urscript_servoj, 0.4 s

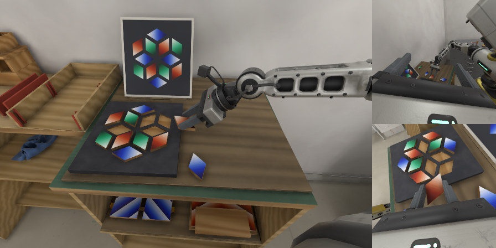R joints 89 72 -104 115 -84 30 -18, 466 -195 86, 44 59 -67, 80 -60 0, 42. L joints 75 42 -13 88 -47 86 -47, 402 184 503, -3 -100 -7, -93 5 -37, 110. Torso joints 412. Base. Head -25 43. Camera 115 -35 430, 66 -31 -68, -42 -91 0
servoj([1.5479, 1.2543, -1.8199, 2.0116, -1.4596, 0.5172, -0.3142]) # right
rq_move(158) # right
servoj([1.3040, 0.7336, -0.2246, 1.5344, -0.8257, 1.5042, -0.8208]) # left
rq_move(0) # left
set_torso([0.412])
set_base([0.000, 0.000, 0.0000])
set_head([-0.4333, 0.7523])

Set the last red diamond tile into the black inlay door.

servoj([1.5088, 1.1235, -1.7729, 2.0908, -2.2235, 0.6309, 0.6836]) # right
rq_move(181) # right
set_base([0.000, 0.000, 0.0001])
